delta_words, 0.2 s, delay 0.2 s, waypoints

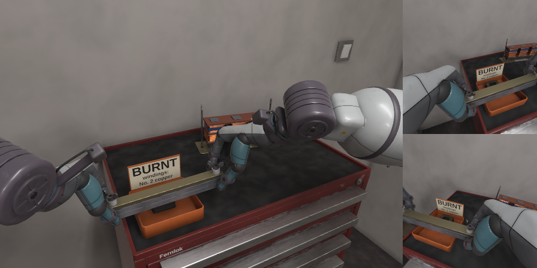R 37 377 527, -39 91 -16, -44 -3 90, 10, tips 21 37 153, 23 79 155, 8 56 79. L -178 379 421, 37 91 20, 43 2 -90, 10, tips 21 -37 153, 23 -79 154, 9 -56 79. Camera 455, 0 45 89, 100 0 0

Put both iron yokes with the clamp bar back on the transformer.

R right 2 up 25 near 1 tipaway 0 close 10t503526491i504476491m500499501 L up 25 tipaway 0 close 10t503475492i504524491m500500501
